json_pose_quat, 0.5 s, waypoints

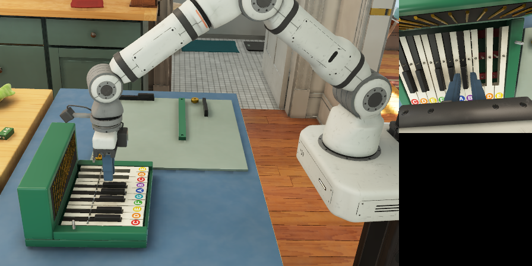R 696 93 959, 0 0 -100, -11 -99 0, 18. Camera 647 1046 1571, -15 -87 -47, -99 14 5
{"arm": {"position": [0.696, 0.093, 0.959], "rotation": [0.001, -0.999, 0.054, 0.001], "gripper": 0.018}}

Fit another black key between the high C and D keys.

{"arm": {"position": [0.592, -0.071, 0.974], "rotation": [0.000, -0.955, 0.298, 0.002]}}
